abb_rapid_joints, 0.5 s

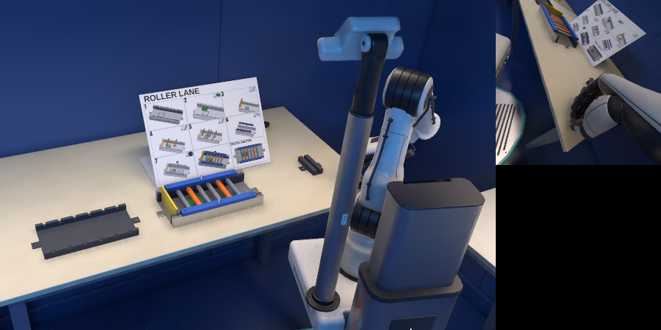R joints 41 -2 132 20 77 -145, 386 -109 23, 0 2 -100, 51 86 2, 19, tips 21 47 176, 34 87 178, 9 87 177, -14 58 86, -30 57 78. Torso joints 421. Base. Camera -1006 612 1054, 81 -19 -55, -18 -98 7
MoveAbsJ [41.2,-2.2,132.4,20.3,77.1,-145.4], vmax, fine, tool0;
g_MoveTo 18.6;
Set_thumb [21.2,46.7,176.1];
Set_index [33.7,86.5,178.2];
Set_middle [8.6,86.6,177.3];
Set_ring [-14.1,57.8,86.2];
Set_little [-29.7,56.9,78.1];
Set_torso [420.7];
Set_base [0.0,0.0,0.0];

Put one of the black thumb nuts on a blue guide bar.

MoveAbsJ [41.2,-3.3,131.9,19.4,78.5,-144.8], vmax, fine, tool0;
g_MoveTo 3.7;
Set_thumb [22.2,56.7,174.1];
Set_index [32.5,79.0,176.2];
Set_middle [8.6,82.2,175.8];
Set_ring [-14.0,59.0,81.2];
Set_little [-30.1,58.7,73.1];
